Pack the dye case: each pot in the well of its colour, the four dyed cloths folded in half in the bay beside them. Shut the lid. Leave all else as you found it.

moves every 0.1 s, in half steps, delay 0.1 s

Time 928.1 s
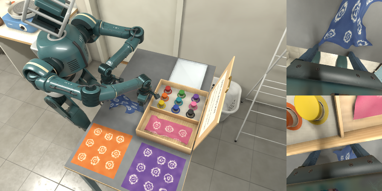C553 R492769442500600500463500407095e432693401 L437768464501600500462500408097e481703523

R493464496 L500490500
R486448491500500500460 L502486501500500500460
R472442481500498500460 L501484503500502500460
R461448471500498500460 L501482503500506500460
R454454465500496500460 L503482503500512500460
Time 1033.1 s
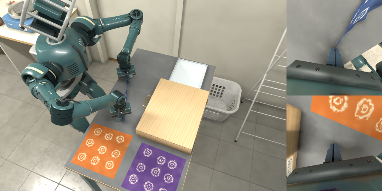C553 R459768414501600500402501478002e412677369 L463768486501600501402501478002e480696557

hold
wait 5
R501500498 L499500502
R499500496 L501500504
R499500491 L501500509
R499500489 L501500511
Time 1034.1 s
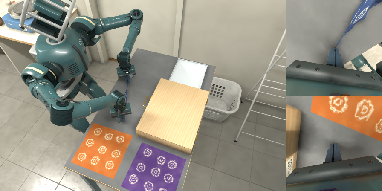C553 R459768414501600500402501478002e412677368 L463768487501600501402501478002e480696557

R499500489 L501500511
R499500489 L501500511
R499500491 L500500508
R500500494 L500500506
hold
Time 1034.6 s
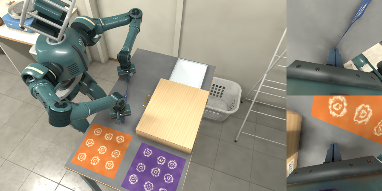C553 R459768412501600501402501478002e410677367 L463768489501600501402501478002e479696560

hold
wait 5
R499500496 L501500504
R500500494 L500500506
R499500489 L501500511
R500500487 L500502513
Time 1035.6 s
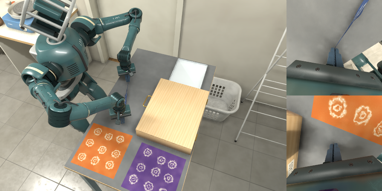C553 R459768411501600501402501478002e410677367 L463768490501600500402501478002e478696561

R500500487 L500502513
R498500487e490506491 L500500513
R498500487e489512488 L500500513
R499502489e494516492
hold
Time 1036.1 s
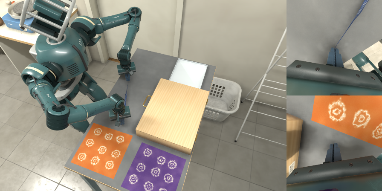C553 R458768409501600501403501478002e408678365 L463768492501600500402501478002e477696564

hold
hold
hold
hold
hold
hold
